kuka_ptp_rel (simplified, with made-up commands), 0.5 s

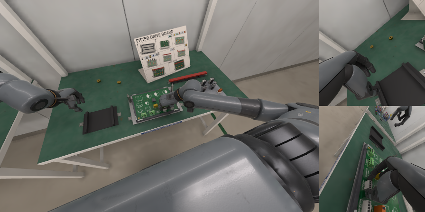R joints 0 73 -29 135 62 -42 -24, 434 -185 29, 20 -1 -98, 35 94 6, 10, tips 16 28 123, 25 65 125, 6 45 64, -14 42 56. L joints 67 91 -71 117 -113 51 -129, 527 229 150, 1 0 -100, -100 6 -1, 35, tips 17 -21 124, 26 -72 125, 6 -72 125, -13 -40 66. Torso joints 648. Base. Head -21 56. Camera 116 -26 578, 52 -20 -83, -36 -93 0

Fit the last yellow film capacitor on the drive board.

R: PTP_REL {A1 -0.36, A2 2.67, A3 2.73, A4 1.75, A5 3.01, A6 -0.22, A7 0.39}
R: GRIP(13.5)
R: SET_thumb({thumb_x 0.4, thumb_y -2.0, thumb_z 0.1})
R: SET_index({index_x 0.2, index_y 2.4, index_z 0.1})
R: SET_middle({middle_x 0.0, middle_y -2.3, middle_z 8.0})
R: SET_ring({ring_x -0.2, ring_y 0.1, ring_z 5.5})
L: PTP_REL {A1 -0.02, A2 0.05, A3 -0.01, A4 0.03, A5 0.01, A6 -0.04, A7 -0.01}
